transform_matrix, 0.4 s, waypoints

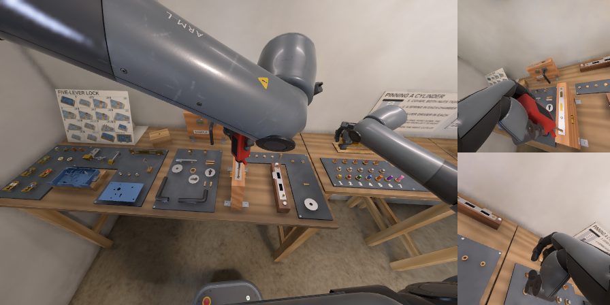R 587 -524 164, 0 0 -100, 92 -39 0, 8, tips 18 29 108, 25 63 109, 6 44 75, -13 40 66. L 436 -62 348, 1 -1 -100, -89 -46 0, 35, tips 16 -21 123, 26 -72 125, 6 -72 124, -14 -43 56. Base. Camera 130 -6 612, 70 -5 -71, -7 -100 0
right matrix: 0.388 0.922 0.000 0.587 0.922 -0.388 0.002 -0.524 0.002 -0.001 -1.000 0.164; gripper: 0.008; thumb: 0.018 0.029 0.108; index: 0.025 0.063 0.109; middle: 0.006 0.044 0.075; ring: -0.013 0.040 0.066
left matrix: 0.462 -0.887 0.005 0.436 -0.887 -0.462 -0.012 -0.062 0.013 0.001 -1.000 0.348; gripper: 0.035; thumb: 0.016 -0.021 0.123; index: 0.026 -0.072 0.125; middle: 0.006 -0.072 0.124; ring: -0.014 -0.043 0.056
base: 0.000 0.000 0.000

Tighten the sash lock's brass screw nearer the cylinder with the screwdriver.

right matrix: 0.388 0.922 0.000 0.588 0.922 -0.388 0.002 -0.525 0.002 -0.001 -1.000 0.163; middle: 0.006 0.044 0.076
left matrix: 0.448 -0.894 -0.004 0.436 -0.894 -0.448 -0.004 -0.062 0.002 0.005 -1.000 0.342; gripper: 0.020; thumb: 0.023 -0.067 0.102; index: 0.024 -0.047 0.116; middle: 0.006 -0.049 0.115; ring: -0.013 -0.043 0.056
